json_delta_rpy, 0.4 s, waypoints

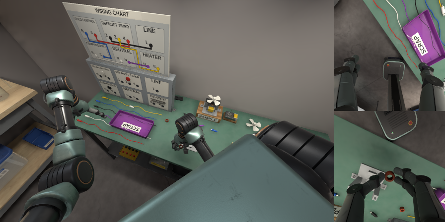R 323 -251 941, 0 0 -100, 40 92 0, 19, tips 0 -18 145, 12 17 146, -12 18 147. L 620 117 1077, 0 0 -100, 0 -100 0, 126, tips 0 75 145, 12 -74 147, -12 -74 147. Base. Camera 120 -39 1621, 53 -31 -79, -51 -86 0

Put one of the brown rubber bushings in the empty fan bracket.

{"right": {"position": {"x": 24.7, "y": -104.9, "z": 8.3}, "rotation": {"roll": 0.1, "pitch": -0.3, "yaw": 26.3}, "grip": 0.13, "thumb": {"thumb_x": 0.0, "thumb_y": 1.4, "thumb_z": 0.3}, "index": {"index_x": 0.0, "index_y": -0.7, "index_z": 0.0}, "middle": {"middle_x": 0.0, "middle_y": -2.6, "middle_z": -1.2}}, "left": {"position": {"x": -1.6, "y": -0.7, "z": 1.1}, "rotation": {"roll": 0.0, "pitch": -0.1, "yaw": 0.0}}, "base": {"forward": -0.2, "left": -0.1, "turn_left": 0.0}}
